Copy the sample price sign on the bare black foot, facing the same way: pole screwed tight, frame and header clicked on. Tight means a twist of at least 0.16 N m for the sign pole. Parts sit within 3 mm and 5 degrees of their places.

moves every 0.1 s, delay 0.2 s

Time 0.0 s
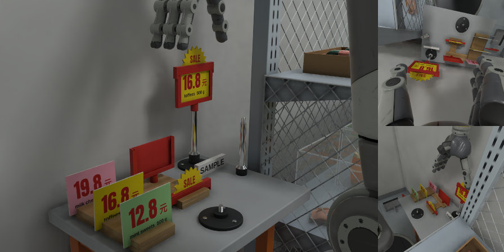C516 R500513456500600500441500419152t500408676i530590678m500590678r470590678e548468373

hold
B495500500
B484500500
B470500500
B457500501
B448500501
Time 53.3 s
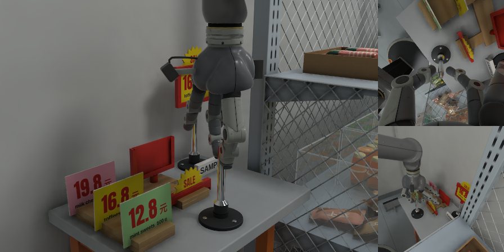C516 R509558412500600500452500588022t500476676i530625657m500522678r470625657e577468344

R500500500500452500500
R500500500500453500500
R500500501500453500500
R500500501500452500500
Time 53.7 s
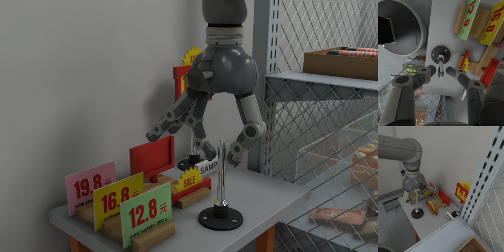C516 R509558412500600500405500532022t500476676i530625657m500522678r470625657e577468344

R500500500500452500500
R500500500500453500500
R500500500500453500500
R500500500500452500500
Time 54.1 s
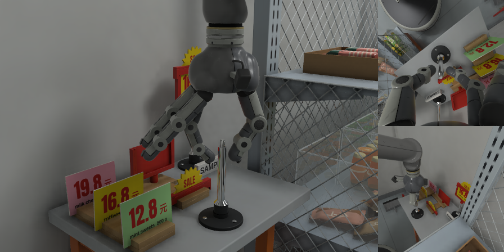C516 R509558412500600500405500467022t500476676i530625657m500522678r470625657e578468344

R500500500500452500500
R500500500500452500500
R500500500501452500500
R500499500501453500500
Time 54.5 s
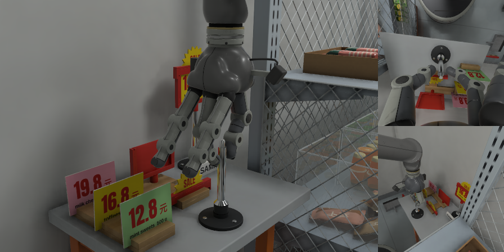C516 R509558412499600500453499412022t500476676i530625657m500522678r470625657e578468344

R500499500500459499500
R500500500500477499500
hold
R500500500
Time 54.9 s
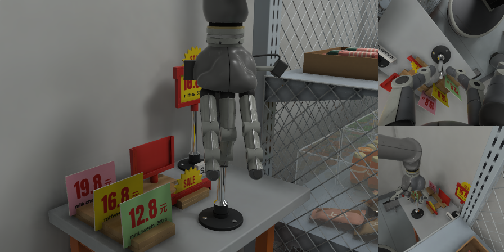C516 R509558412500600500516500401022t500476676i530625657m500522678r470625657e578468344

hold
Rt500505500m500496500
hold
Rm500496500
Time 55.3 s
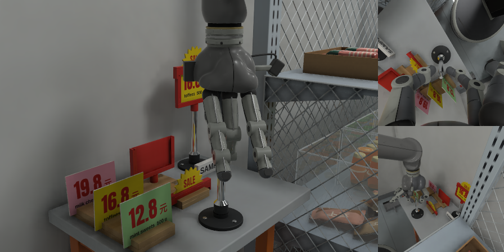C516 R509558412500600500517500402021t500477676i530625657m500521678r470625657e578468344

Rt500505500m500496500
Rt500505500m500496500
Rt500505500m500496500
Rt500501499m500498499
Rt500509496i500497502m500485494r500496503
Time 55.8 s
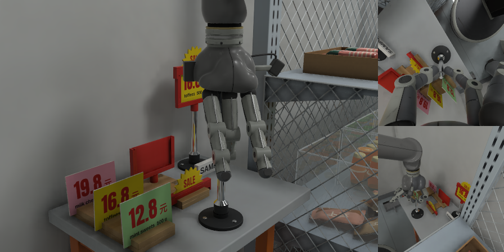C516 R509558412500600500517500401011t500483676i530625657m500517678r470625657e578468344

Rt500517492i500494505m500474487r500493506
Rt500521490i500493506m500469484r500493506
R500500500500506500500i500492506r500492506
R500499500500524501500t500521490i500492506m500470484r500492506
R500499500500541501500i500492506r500492506
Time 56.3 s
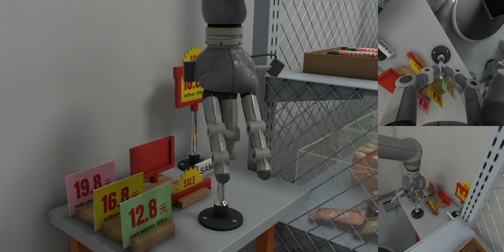C516 R509558412500600500513500401007t500484675i530618663m500515677r470617663e577468344

R500499500500548500500i500492505r500492505
R500499500500548500500i500492505r500492505
R500499500500548500500i500492505r500492505
R500499500500548500500i500492505r500492505
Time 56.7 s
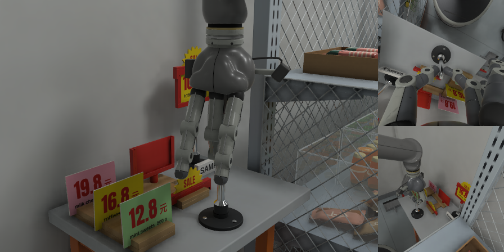C516 R509558412500600500440500420007t500484675i530607670m500515677r470606671e578468344

R500500500500548500500i500492504r500493504
R500500500500548500500
R500499500500548500500
R500499500500548500500i500496501
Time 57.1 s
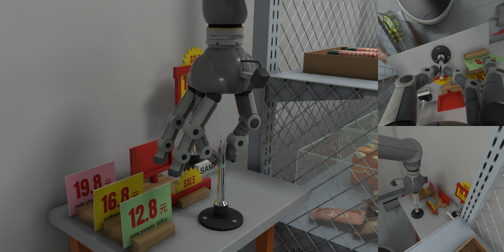C516 R509558412500600500404500473007t500484675i530598675m500515677r470599675e577468344

R500500500500548500500
R499500500500548500500
R499500500500548500500
R500500500500548500500
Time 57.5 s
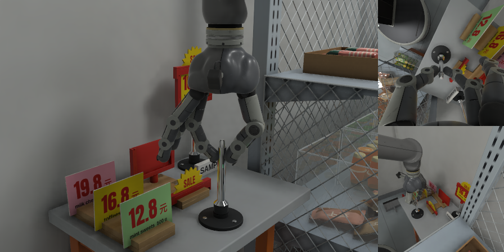C516 R509558412500600500411500546007t500484675i530594676m500514677r470599675e577468344

R500500500500547500500
R499500500500546500500
R499500500500547500500
R499500500500548500500
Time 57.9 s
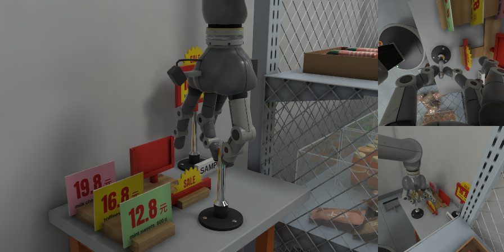C516 R509558412500600500465500594007t500484675i530594676m500514677r470599675e577468344

R499500500500548500500
R500500500500548500500
R500500500500548500500
R500500500500548500500
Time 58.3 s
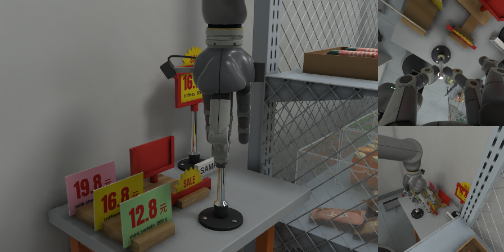C516 R509558412500600500538500593007t500484675i530594676m500515677r470599675e577468344

R500500500500548500500
R500500500500548500500
R500500500500548500500
R500500500500548500500
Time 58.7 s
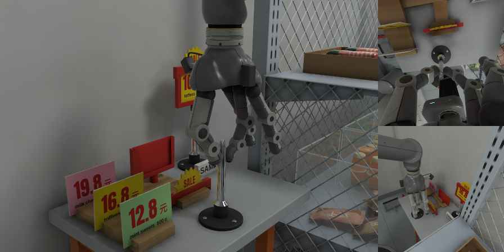C516 R509558412500600500594500534007t500484675i530594676m500515677r470599675e577468344

R500500500500545500500
R500500500500541500500
R500500500500535500500
R500500500500530500500
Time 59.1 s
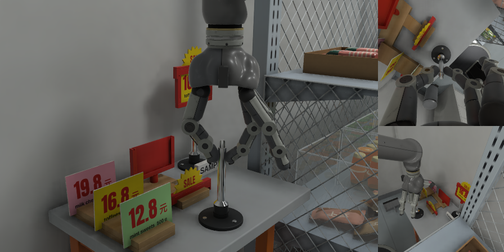C516 R509558412500600500597500475007t500484675i530594676m500515677r470599675e577468344

R500500500500519500500
R500500501500507500500
hold
hold
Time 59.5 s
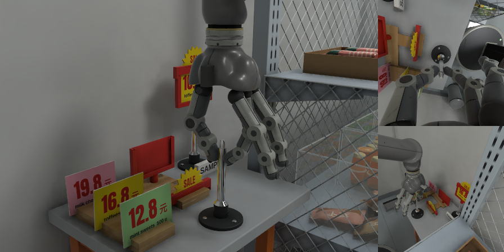C516 R509558412500600500585500447007t500484675i530594676m500515677r470599675e577468344

R501500500500514500500
R500500500500525500500
R500500500500518500500
R501500501
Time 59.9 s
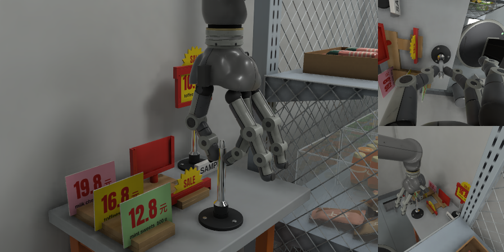C516 R509558412500600499574500432007t500484675i530594676m500515677r470599675e577468344

hold
hold
R501500501501512500500
R501500501501522500500
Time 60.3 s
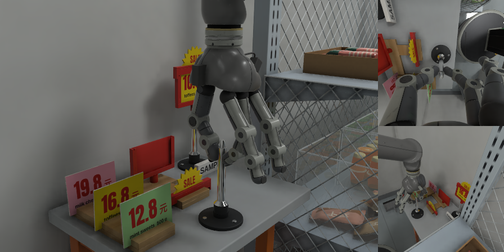C516 R509558412500600499570500429007t500484675i530594676m500514677r470599675e577468344

R501500501500516500500
hold
hold
Rt500515494m500477490r500499500
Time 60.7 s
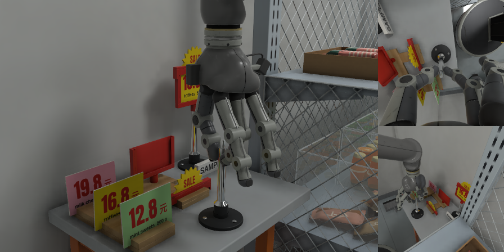C516 R509558412500600500553500415006t500484675i530594676m500514677r470599675e577468344

Rt500505498m500492497
Rt500499500m500501500r500501500
Rt500498500m500502500r500501500
Rt500497500m500503500
Rt500496500m500503500
Rt500486500i500514493m500513500r500512492
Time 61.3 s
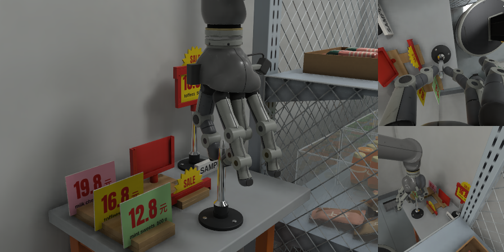C516 R509558412500600500553500415012t500482676i530594676m500517677r470599675e577468344

Ri500517491m500512500r500519488
Rt500490500i500521488r500520487
Ri500515490r500515489
R500501500i500512491m500501501
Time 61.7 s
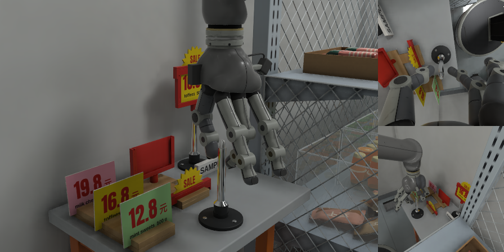C516 R509558412500600500553500415035t500470676i530610668m500529677r470616665e577468344

R501504501496497503500i500509493r500505496
R501509502492494507500r500503497
R502516503489493509500e490502504
R502521502488491511500i500501499e483503507
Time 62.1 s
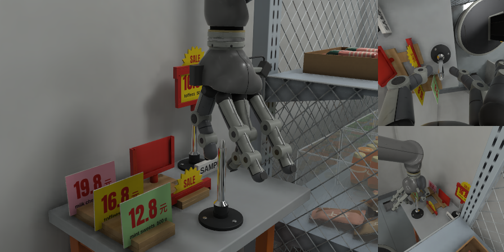C516 R509561413493599492558497419038t500468676i530624657m500530678r470623658e576468345

R501524501487490512500r500501499e479505512
R503525503486490512500
R503525504486490512500
R502524503487490511500
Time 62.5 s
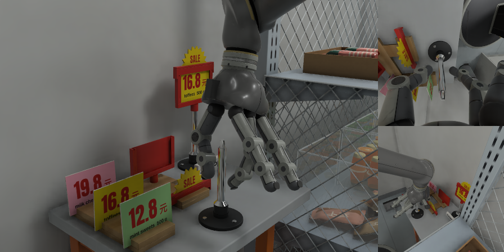C516 R510572413480593470571493430038t500468676i530625657m500530678r470624657e567470350

R501521502488491510500
R501519502490493509500
R501514501493495506500
R501510500496497504500
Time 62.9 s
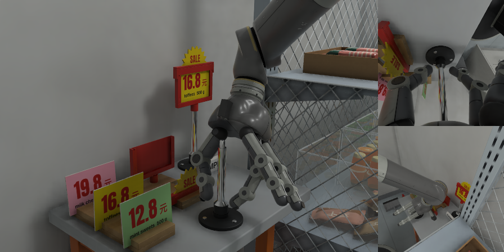C516 R510580413472584454580493440038t500468676i530625657m500530678r470624657e556476362

hold
hold
R500500500
hold
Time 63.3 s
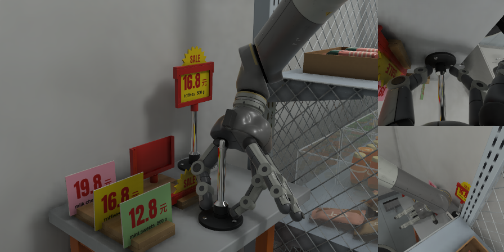C516 R510582413471581450581494442038t500468676i530625657m500530678r470624657e555478365

Rt500504500m500495500
hold
Rt500504500m500494500
Rt500504500m500494500
Rt500504500m500494500
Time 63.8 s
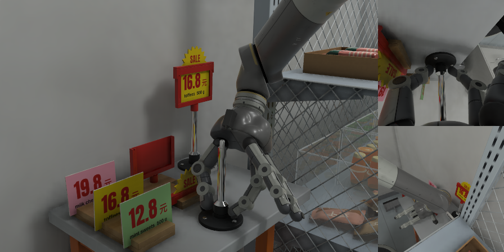C516 R510582413471581450581494442029t500472676i530625657m500525678r470624657e555478365

Rt500504501m500494500
Rt500504500m500499499
Rt500505500m500500499
Rt500504498i500499501m500492497
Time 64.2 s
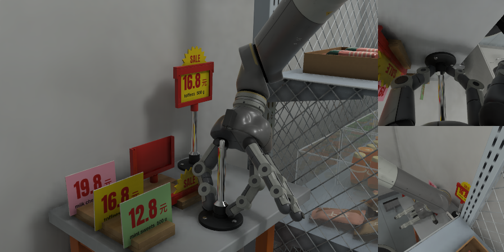C516 R510582414470582450581494442023t500476676i530625657m500522678r470624657e555478365

Rt500511496i500495504m500479493r500495504
Rt500518492i500493506m500467486r500493506
Rt500521491i500493506m500465483r500492506
R500500500500501500500i500492506m500467484r500492506
R500500500500507500500i500492506r500492506
R501500499500513499500i500492506r500492505
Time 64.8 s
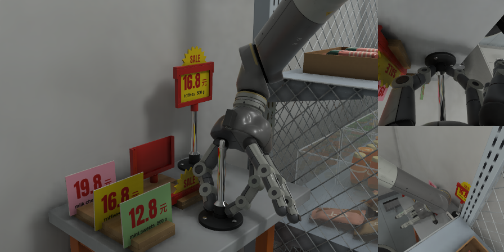C516 R510582413470581450581494442019t500477675i530618663m500519678r470617663e555478365

R501500499500516499500i500492505r500492505
R501500499500517500500i500492505r500492505
R502500499500518500500i500493504r500492505
R502500499500518500500i500493504r500492505
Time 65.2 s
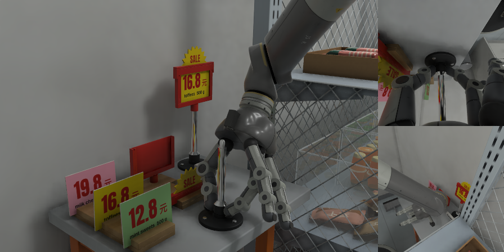C516 R510582413462582457569494428019t500477675i530608670m500520678r470608669e559475360

R503500500500515500500i500494503r500491504
R503500501500512499500
R502500501500507499500i500496502m500468485r500495502
Ri500496502
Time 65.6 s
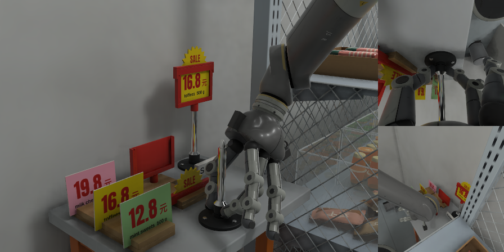C516 R510582413452581468548494413018t500477675i530600674m500519677r470596675e565472355

hold
hold
Rt500511496i500499500m500483494
Rt500501500i500502499m500499500
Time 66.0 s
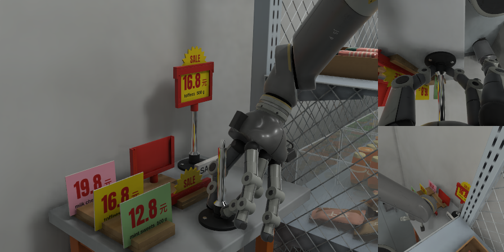C516 R510582413451582468547494412020t500476675i530596676m500520678r470595676e565471355

Rt500498500i500502499m500501500
Rt500497500m500502500
Rt500496500m500503500
Rt500492500i500508496m500508500r500509496
Rt500491500i500517490m500509500r500517491
Rt500491500i500518489m500506500r500517491
